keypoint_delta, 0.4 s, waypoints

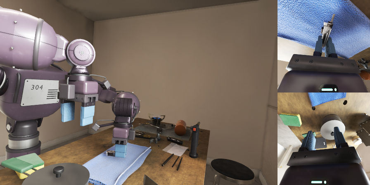R -162 110 433, 0 100 0, 92 0 -40, 56. L -49 270 590, 0 100 -1, 10 1 99, 12. Camera 1210, 0 6 100, 100 -7 0

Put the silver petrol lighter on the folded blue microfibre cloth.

R500500501501501499500500498 L500515500501500516498500484
